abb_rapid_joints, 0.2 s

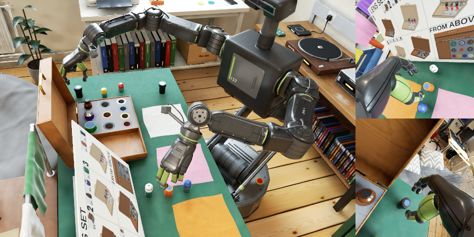R joints 111 54 -111 64 82 -61 36, 626 -475 873, 0 0 -100, 92 -40 0, 52, tips 14 13 124, 24 80 125, 6 81 126, -10 40 66, -21 40 59. L joints 98 29 -85 80 -119 84 -113, 627 154 889, 0 -1 -100, -96 -28 0, 50, tips 15 -14 124, 24 -79 126, 6 -79 125, -10 -40 66, -21 -39 59. Torso joints 236. Base. Camera 991 526 1635, -51 -51 -69, -76 65 8
T_ROB_R: MoveAbsJ [110.6,54.4,-110.9,64.0,81.6,-60.5,36.2], vmax, fine, tool0;
T_ROB_R: g_MoveTo 52.2;
T_ROB_R: Set_thumb [14.4,13.2,124.3];
T_ROB_R: Set_index [23.5,80.0,125.3];
T_ROB_R: Set_middle [6.2,80.7,125.6];
T_ROB_R: Set_ring [-10.0,40.5,66.1];
T_ROB_R: Set_little [-21.1,39.6,59.2];
T_ROB_L: MoveAbsJ [97.5,28.9,-84.8,79.7,-119.1,84.5,-113.3], vmax, fine, tool0;
T_ROB_L: g_MoveTo 49.9;
T_ROB_L: Set_thumb [15.0,-14.1,124.3];
T_ROB_L: Set_index [23.9,-78.9,125.6];
T_ROB_L: Set_middle [6.1,-79.1,125.4];
T_ROB_L: Set_ring [-9.9,-40.1,66.2];
T_ROB_L: Set_little [-21.2,-39.2,59.2];
Set_torso [235.9];
Set_base [0.0,0.0,0.0];

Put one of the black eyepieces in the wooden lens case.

T_ROB_R: MoveAbsJ [110.2,54.6,-114.0,65.0,82.1,-57.5,37.7], vmax, fine, tool0;
T_ROB_R: g_MoveTo 52.5;
T_ROB_R: Set_thumb [14.5,12.8,124.3];
T_ROB_R: Set_index [23.5,80.2,125.3];
T_ROB_R: Set_middle [6.2,80.8,125.6];
T_ROB_R: Set_ring [-10.1,40.3,65.6];
T_ROB_R: Set_little [-20.8,39.6,59.2];
T_ROB_L: g_MoveTo 49.3;
T_ROB_L: Set_thumb [15.2,-14.2,123.9];
T_ROB_L: Set_index [23.9,-78.2,125.5];
T_ROB_L: Set_middle [6.2,-78.3,124.9];
T_ROB_L: Set_ring [-10.0,-40.2,65.8];
T_ROB_L: Set_little [-20.6,-39.3,59.9];
